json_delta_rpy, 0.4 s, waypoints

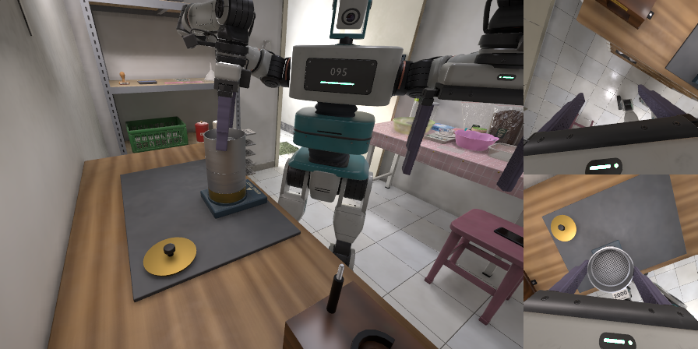R 473 -213 199, 5 -11 -99, -92 -39 0, 100. L 505 245 212, 0 0 -100, 0 -100 0, 128. Base. Camera 955 74 384, -83 -32 -46, -37 93 2

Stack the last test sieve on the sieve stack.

{"right": {"position": {"x": -0.3, "y": -0.6, "z": -1.1}, "rotation": {"roll": 0.0, "pitch": -0.1, "yaw": 0.0}, "grip": 0.91}, "left": {"position": {"x": -0.1, "y": 0.0, "z": 0.0}}, "base": {"forward": -0.2, "left": 0.0, "turn_left": 0.0}}
